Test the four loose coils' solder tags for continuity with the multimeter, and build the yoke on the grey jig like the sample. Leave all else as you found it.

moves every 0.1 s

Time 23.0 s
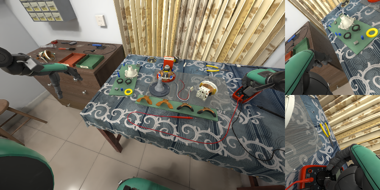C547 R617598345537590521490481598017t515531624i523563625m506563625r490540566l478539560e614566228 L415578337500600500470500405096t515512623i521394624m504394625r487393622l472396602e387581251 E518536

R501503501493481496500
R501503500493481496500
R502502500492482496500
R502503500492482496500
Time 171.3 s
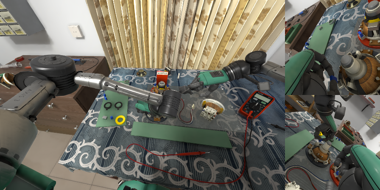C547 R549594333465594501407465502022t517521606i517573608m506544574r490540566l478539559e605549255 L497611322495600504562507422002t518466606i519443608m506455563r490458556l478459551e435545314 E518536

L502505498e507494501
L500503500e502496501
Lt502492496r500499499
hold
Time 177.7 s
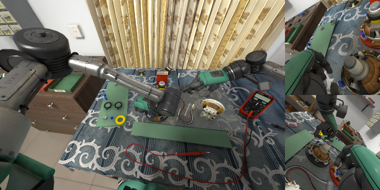C547 R549594333465593501407465502022t517521606i517573608m506544574r490540566l478539559e605549255 L495608322494600503562506421011t517472606i518435608m506456574r490460566l479461560e436531314 E518536

L461500523500514499500
L452500528500517499500e436489481
L449499530500519500500e431492473
L449499529500519500500e430503465
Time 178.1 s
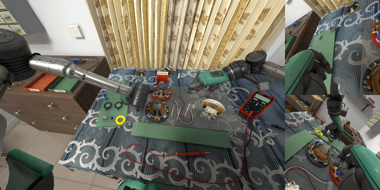C547 R549594333465594501407465502022t517521606i517573608m506544574r490540566l478539559e606549255 L478609332496600503543505410011t517472606i518435608m506456574r490460566l479461560e413527308 E518536

L449500529500519499500e428518455
L448500530501519499500e434520448
L447500531501519500500
L448500530501519500500
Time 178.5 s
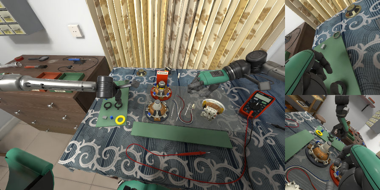C547 R549594333465594501406465502022t517521606i517573608m506544574r490540566l478539559e606549255 L458609344498600504518504402011t517472606i518435608m506456574r490460566l479461560e388533288 E518536

L449500530500519499500
L451500529501519499500
L454500528501517499500
L465504521501513500500
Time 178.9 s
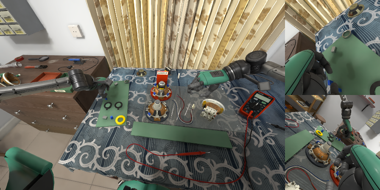C547 R549594333465594501407465502022t517521606i517573608m506544574r490540566l478539559e606549255 L439609355501600505493505400011t517472606i518435608m506456574r490460566l479461560e377538272 E518536

L478508513500508500500
L491509505500504500500
hold
L500501500
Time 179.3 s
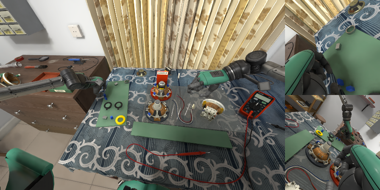C547 R549594333465594501406465502022t517521606i517573608m506544574r490540566l478539559e605549255 L433612359502600505485505401011t517472606i518435608m506456574r490460566l479461560e377538270 E518536

hold
hold
L500505500500503500500
L500511499500505500500
L500514499500505500500
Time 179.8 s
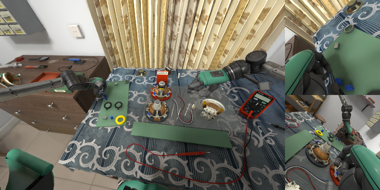C547 R549594333465594501406465502022t517521606i517573608m506544574r490540566l478539559e605549255 L433613359502600505483505402011t517472606i518435608m506456574r490460566l479461560e377539270 E518536

L501512499500504500500
L500510500
L500509500
hold
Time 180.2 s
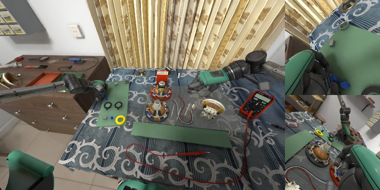C547 R549594333465594501406465502022t517521606i517573608m506544574r490540566l478539559e606549255 L433618359502600505479505402011t517472606i518435608m506456574r490460566l479461560e377539272 E518536

hold
L500500500
Lt500497500i500503500
Lt500495500i500505500
hold
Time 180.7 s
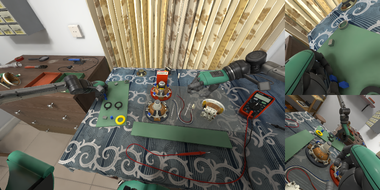C547 R549594333465594501406465502022t517521606i517573608m506544574r490540566l478539559e606549255 L433619359502600505478505402007t517469606i518437608m506456574r490460566l479461560e378539272 E518536

Li501505500
Li501505500
Lt500498500i501505500
Lt500501500i500501500
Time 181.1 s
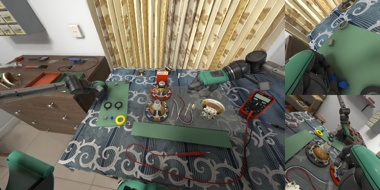C547 R549594333465594501406465502022t517521606i517573608m506544574r490540566l478539559e606549255 L433619359502600505478505402002t517467606i519442608m506456574r490460566l479461560e378539272 E518536

Lt500498498i500502498m500500499r500500499l500500499
Lt501494496i501506496m500500497r500500497l501500497
Lt501492496i501508496
Lm500500497r500500497l501499497
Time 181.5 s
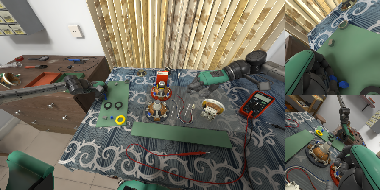C547 R549594333465594501406465502022t517521606i517573608m506544574r490540566l478539559e605549255 L433619359502600505479505402001t518466605i518443607m506456571r490460564l479461557e378539272 E518536

Lt501491497i502509496m500500497r500500497l501500497
Lt501491496m500500497l500500498
Li502509495m500500497r500500497l500500498
Lm500500497l500500498
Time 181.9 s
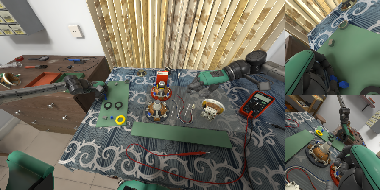C547 R549594333465594501406465502022t517521606i517573608m506544574r490540566l478539559e605549255 L433619359502600505479505402001t518466606i519443608m506456568r490460560l479461554e378539272 E518536

Lm500500497r500499497l500499498
L500499500
L500495500m500499497l500499499
L500490500r500499499l500499499
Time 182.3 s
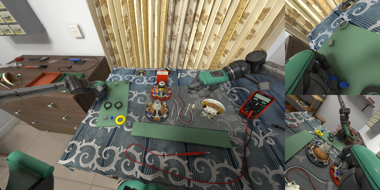C547 R549594333465594501406465502022t517521606i517573608m506544574r490540566l478539559e606549255 L433619359502600505479505402001t518466606i519443608m506456564r490459558l479460552e377539272 E518536

L500485499
L501483499
L500487500r499499499l500499499
hold
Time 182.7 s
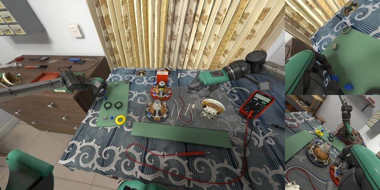C547 R549594333465594501406465502022t517521606i517573608m506544574r490540566l478539559e605549255 L434613359502600505479505402001t518466606i519443608m506455563r490458557l478459551e377539270 E518536

hold
hold
L508497498501506501500
L516493496501512501500
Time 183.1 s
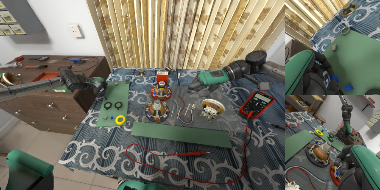C547 R549594333465594501406465502022t517521606i517573608m506544574r490540566l478539559e606549255 L435612358502600505474506404001t518465606i519443608m506455563r490458556l478458551e377539270 E518536

L524490494501517501500
L526490493501519501500
L527490493501521501500
L526490493501521502500
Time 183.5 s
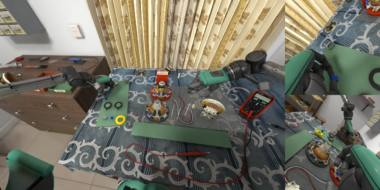C547 R549594333465594501406465502022t517521606i517573608m506544574r490540566l478539559e605549255 L445608356501600506449506414001t518465606i519443608m506455563r490458556l478458551e377538272 E518536

L527491493501520501500
L528491493501520501500
L527493493501520501500
L527494493501521501500
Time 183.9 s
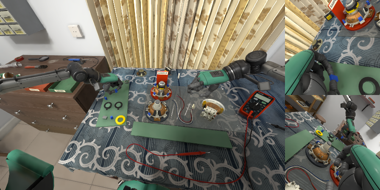C547 R549594333465594501406465502022t517521606i517573608m506544574r490540566l478539559e605549255 L456605353501600507427506431001t518465606i519443608m506455563r490458556l478458551e379537276 E518536

L527495493502521500500
L528495493502520500500
L528497493502520500500
L528498492502520500500e512493518
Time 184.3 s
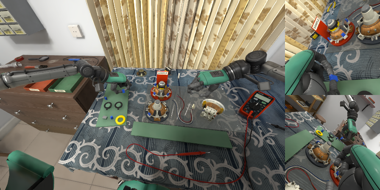C547 R549594333465594501406465502022t517521606i517573608m506544574r490540566l478539559e605549255 L467604351503600509411507455001t518465606i519443608m506455563r490458556l478458551e383536282 E518536

L528498493502521499500e513493518
L528497493502521499500e514496518
L528499493502521500500
L528499492502520500500
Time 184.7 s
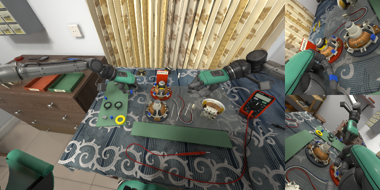C547 R549593332465594501406465502022t517521606i517573608m506544574r490540566l478539559e606549255 L479603348507599511402509482001t518465606i519443608m506455563r490458556l478458551e388533289 E518536

L528499493502520500500
L528498493502520499500
L528498493502520499500
L528498493502520500500
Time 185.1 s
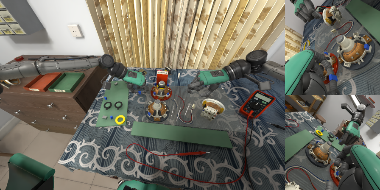C547 R549594332465594501406465502022t517521606i517573608m506544574r490540566l478539559e606549255 L488602346510599511401510506001t518465606i519443608m506455563r490458556l478458551e396534296 E518536

L528498493502521500500
L528498493502521500500
L528499493502520499500e526502517
L529499493502520499500e529501517
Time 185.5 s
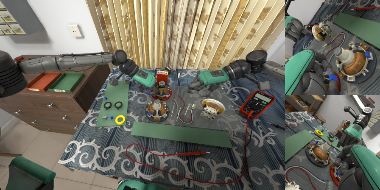C547 R549594333465594501406465502022t517521606i517573608m506544574r490540566l478539559e606549255 L501602343514598510408509537001t518465606i519443608m506455563r490458556l478458551e405536304 E518536

L529498493502520500500
L528498492502520500500
L528499493502520500500
L527501493502520500500
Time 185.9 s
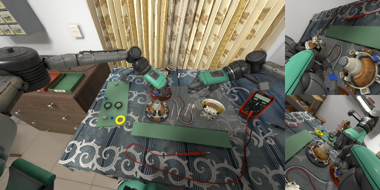C547 R549594333465594501406465502022t517521606i517573608m506544574r490540566l478539559e605549255 L513602340517598509422508562001t518465606i519443608m506455563r490458556l478458551e418538310 E518536

L526508494502518500500
L522516494502515500500t502491496r500499499
L513521497501510500500e522509504
L505522499e511508501
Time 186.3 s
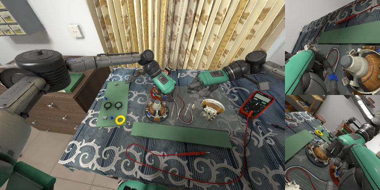C547 R549594333465594501406465502022t517521606i517573608m506544574r490540566l478539559e605549255 L520608339518598507435507575001t518465606i519443608m506455563r490457556l478458551e429542313 E518536

L500517500e504506500
L499511499
hold
hold
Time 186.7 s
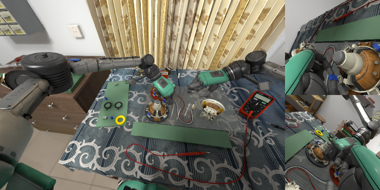C547 R549594333465594501406465502022t517521606i517573608m506544574r490540566l478539559e605549255 L520612339518598507435507575001t518465606i519443608m506455563r490457556l478458551e431544313 E518536

L500500500
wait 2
L500500500498499502500
L500501500497499505500
L500502500
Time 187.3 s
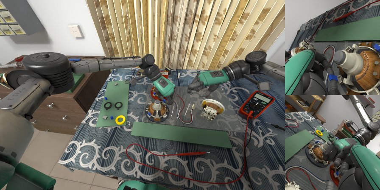C547 R549594333465594501406465502022t517521606i517573608m506544574r490540566l478539559e605549255 L520613339515599505434506574001t518465606i519443608m506455563r490457556l478458551e432544314 E518536

L500503500499500502500
L499504500
L500504500
L500504500
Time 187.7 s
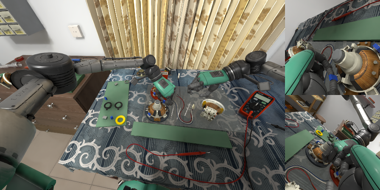C547 R549594333465594501406465502022t517521606i517573608m506544574r490540566l478539559e606549255 L520614339514599504433506574001t518465606i519443608m506455563r490457555l478458551e434544314 E518536

L500504499
L500504499
L500504500
hold
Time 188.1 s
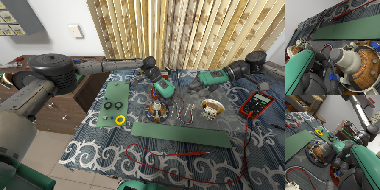C547 R549594333465594501406465502022t517521606i517573608m506544574r490540566l478539559e605549255 L520616339514599504433506574001t518465606i519443608m506455563r490457555l478458551e434545314 E518536

hold
hold
L500502500t502485492i502515490m500500501r500500501l501500501
L500503500t504477485i505522483
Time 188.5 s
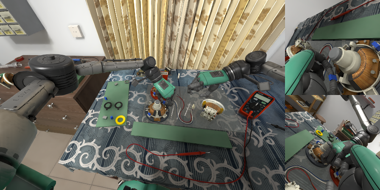C547 R549594333465594501406465502022t517521606i517573608m506544574r490540566l478539559e605549255 L520616339514599504433506574001t518465606i519443608m506455563r490457556l478458551e434545314 E518536

L500504500t504475483i505524481
L500506500t504474483
L500508500m500500499
L499510500r500499499l500500499
